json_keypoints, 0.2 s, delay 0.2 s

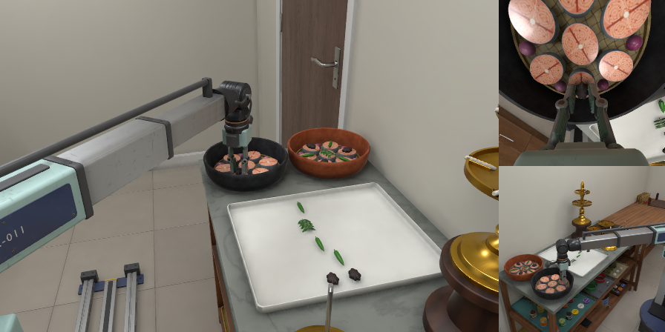R 716 -558 57, 0 0 -100, -50 -87 0, 22. Base. Camera -326 -384 647, 86 -17 -48, -21 -98 -3
{"arm": {"points": [716.7, -557.3, 177.1, 726.9, -539.4, 57.0, 705.9, -575.9, 57.1]}, "base": [0.0, 0.0, 0.000]}

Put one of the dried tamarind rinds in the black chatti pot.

{"arm": {"points": [716.4, -557.0, 169.2, 730.4, -532.7, 49.1, 701.9, -582.2, 49.3]}, "base": [-0.1, 0.0, 0.000]}
